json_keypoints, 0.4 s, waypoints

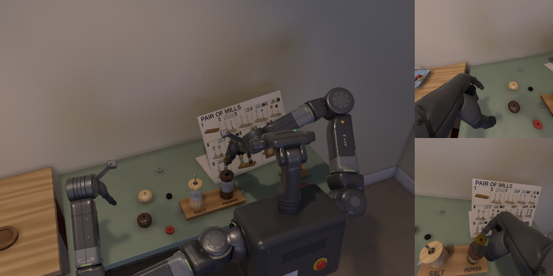R 423 22 215, 15 36 -92, 92 -39 0, 12, tips 16 26 124, 15 61 126, 7 45 63, -10 43 56, -22 41 51. L 374 475 254, 11 -38 -92, -96 -29 1, 48, tips 15 -4 124, 15 -89 125, 7 -44 74, -10 -40 66, -22 -39 60. Base. Camera -531 452 1164, 73 -27 -63, -36 -93 -2
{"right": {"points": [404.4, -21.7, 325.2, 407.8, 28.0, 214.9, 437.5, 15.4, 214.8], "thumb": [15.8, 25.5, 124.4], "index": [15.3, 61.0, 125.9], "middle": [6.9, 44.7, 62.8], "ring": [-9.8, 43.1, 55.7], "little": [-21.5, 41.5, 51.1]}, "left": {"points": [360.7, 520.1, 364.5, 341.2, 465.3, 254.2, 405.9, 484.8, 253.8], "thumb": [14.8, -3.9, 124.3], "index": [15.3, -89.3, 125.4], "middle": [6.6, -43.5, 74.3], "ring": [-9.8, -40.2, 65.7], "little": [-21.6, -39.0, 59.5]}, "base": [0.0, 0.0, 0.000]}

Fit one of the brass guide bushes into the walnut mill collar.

{"right": {"points": [402.1, -22.3, 320.2, 411.2, 25.0, 209.8, 429.6, 17.2, 209.8], "thumb": [17.6, 41.6, 120.3], "index": [17.6, 45.4, 120.7], "middle": [6.8, 44.8, 62.8], "ring": [-10.1, 42.5, 56.0], "little": [-21.1, 41.5, 51.2]}, "left": {"points": [360.7, 519.9, 364.5, 341.5, 465.2, 254.3, 405.8, 484.6, 253.9], "thumb": [14.8, -4.0, 124.3], "index": [15.4, -89.5, 125.4], "middle": [6.6, -43.6, 74.0], "little": [-21.0, -39.1, 58.8]}, "base": [-0.1, -0.1, 0.000]}
